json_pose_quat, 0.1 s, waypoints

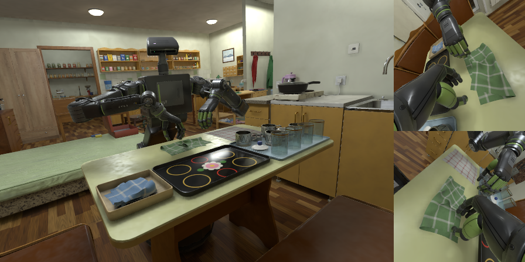R 337 -108 69, 1 -1 -100, 1 100 -1, 37, tips 15 22 124, 21 73 125, 4 75 125, -12 73 122, -28 76 109. L 363 70 104, -1 0 -100, -29 96 1, 36, tips 15 -21 125, 21 -73 125, 4 -72 125, -12 -73 121, -28 -75 109. Base. Camera 1251 -476 328, -85 47 -23, 50 87 -7
{"right": {"position": [0.337, -0.108, 0.069], "rotation": [0.006, 0.004, 1.000, -0.005], "gripper": 0.037, "thumb": [0.015, 0.022, 0.124], "index": [0.021, 0.073, 0.125], "middle": [0.004, 0.075, 0.125], "ring": [-0.012, 0.073, 0.122], "little": [-0.028, 0.076, 0.109]}, "left": {"position": [0.363, 0.070, 0.104], "rotation": [0.003, 0.149, -0.989, -0.002], "gripper": 0.036, "thumb": [0.015, -0.021, 0.125], "index": [0.021, -0.073, 0.125], "middle": [0.004, -0.072, 0.125], "ring": [-0.012, -0.073, 0.121], "little": [-0.028, -0.075, 0.109]}, "base": [0.000, 0.000, 0.000]}

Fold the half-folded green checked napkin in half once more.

{"right": {"position": [0.340, -0.110, 0.066], "rotation": [0.005, 0.005, 1.000, -0.005], "gripper": 0.032, "thumb": [0.015, 0.024, 0.124], "index": [0.021, 0.072, 0.125], "middle": [0.004, 0.073, 0.125], "ring": [-0.012, 0.074, 0.122]}, "left": {"position": [0.354, 0.053, 0.086], "rotation": [0.004, 0.092, -0.996, -0.002], "gripper": 0.035, "index": [0.021, -0.072, 0.126]}}
